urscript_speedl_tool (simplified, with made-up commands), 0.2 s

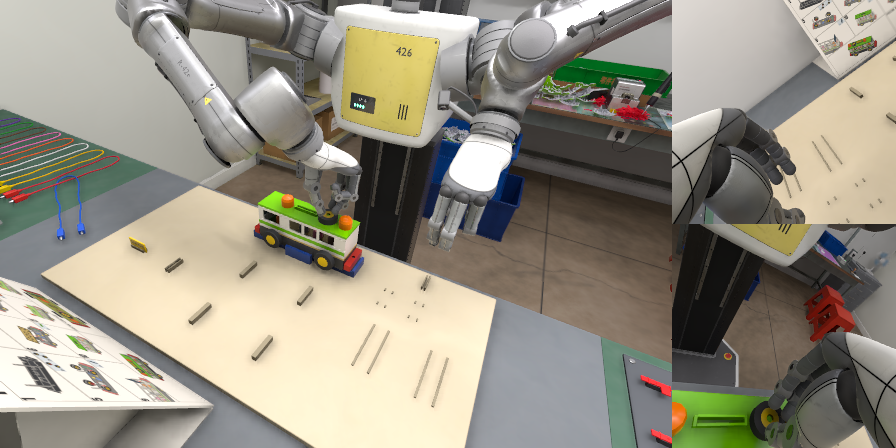R 10 363 547, 0 100 0, 86 0 52, 10, tips 16 34 134, 25 62 136, 7 59 135, -11 44 71. L 188 321 431, 0 100 0, 47 0 88, 33, tips 14 -26 134, 26 -75 135, 7 -75 135, -11 -44 71. Base. Camera 505, 4 59 80, 100 -6 0

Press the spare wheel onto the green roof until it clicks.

right: speedl(in_tool([-0.003, 0.000, 0.029, 0.00, 0.00, 0.00]), a=5)
right: rq_move(249)
right: set_thumb([0.002, 0.012, 0.000])
right: set_index([0.000, -0.015, 0.000])
right: set_middle([0.000, -0.013, 0.000])
right: set_ring([0.000, 0.000, 0.000])
left: speedl(in_tool([0.000, 0.000, 0.000, 0.00, 0.00, 0.00]), a=5)
left: rq_move(174)
left: set_thumb([0.000, 0.000, 0.000])
left: set_index([0.000, 0.000, 0.000])
left: set_middle([0.000, 0.000, 0.000])
left: set_ring([0.000, 0.000, 0.000])
set_base([0.000, 0.000, 0.00])
